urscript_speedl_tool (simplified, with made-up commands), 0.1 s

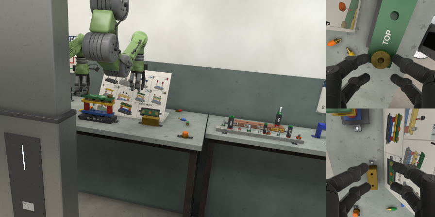R -118 313 1355, 1 100 0, 23 0 97, 36, tips 19 -26 146, 18 26 146, -18 25 146, -18 -25 146. L -408 346 1340, 0 100 0, 6 0 -100, 35, tips 18 26 147, 18 -26 147, -18 -26 147, -18 26 147. Base. Camera 499, 2 30 96, 100 -7 0

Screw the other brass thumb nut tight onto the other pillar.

right: speedl(in_tool([0.000, 0.000, 0.000, 0.00, 0.00, 0.00]), a=5)
right: rq_move(182)
right: set_thumb([0.000, 0.000, 0.000])
right: set_index([0.000, 0.000, 0.000])
right: set_middle([0.000, 0.000, 0.000])
right: set_ring([0.000, 0.000, 0.000])
left: speedl(in_tool([-0.001, 0.018, 0.002, -0.04, 0.01, -0.83]), a=5)
left: rq_move(183)
left: set_thumb([0.000, 0.000, 0.000])
left: set_index([0.000, 0.000, 0.000])
left: set_middle([0.000, 0.000, 0.000])
left: set_ring([0.000, 0.000, 0.000])
set_base([0.000, 0.000, 0.00])
